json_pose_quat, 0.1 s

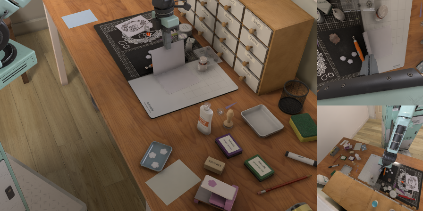R 714 -428 863, -9 -19 -98, -43 -88 21, 2. Camera -295 -1049 1767, 58 38 -72, 55 -83 1
{"arm": {"position": [0.714, -0.428, 0.863], "rotation": [0.102, 0.969, -0.224, -0.024], "gripper": 0.002}}

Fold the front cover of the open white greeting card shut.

{"arm": {"position": [0.705, -0.446, 0.864], "rotation": [0.009, 0.974, -0.228, 0.000], "gripper": 0.003}}
